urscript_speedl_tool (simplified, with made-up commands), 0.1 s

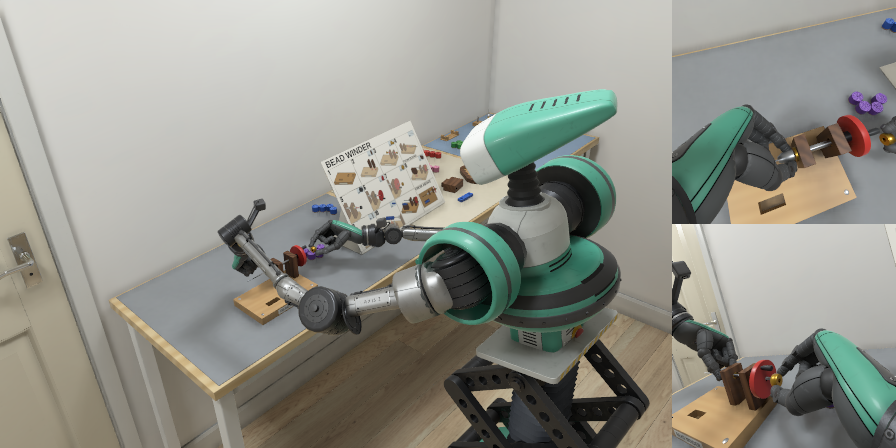R -114 887 1427, -80 39 -45, -59 -51 62, 5, tips 15 32 124, 16 61 126, 7 44 67, -10 41 59, -22 41 54. L -240 892 1337, 56 81 14, 65 -34 -68, 3, tips 15 -33 124, 16 -58 126, 7 -45 63, -10 -43 55, -22 -42 51. Base. Camera 1773, -3 50 87, 100 6 0

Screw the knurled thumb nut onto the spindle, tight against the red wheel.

right: speedl(in_tool([-0.032, 0.038, 0.056, 0.00, 0.00, 0.00]), a=5)
right: rq_move(255)
right: set_thumb([0.000, 0.000, 0.000])
right: set_index([0.000, 0.000, 0.000])
right: set_middle([0.000, 0.000, 0.000])
right: set_ring([0.000, 0.000, 0.000])
right: set_little([0.000, 0.000, 0.000])
left: speedl(in_tool([0.000, -0.010, 0.016, 0.00, 0.00, 0.00]), a=5)
left: rq_move(255)
left: set_thumb([0.000, 0.000, 0.000])
left: set_index([0.000, 0.000, 0.000])
left: set_middle([0.000, 0.000, 0.000])
left: set_ring([0.000, 0.000, 0.000])
left: set_little([0.000, 0.000, 0.000])
set_base([0.000, 0.000, 0.00])
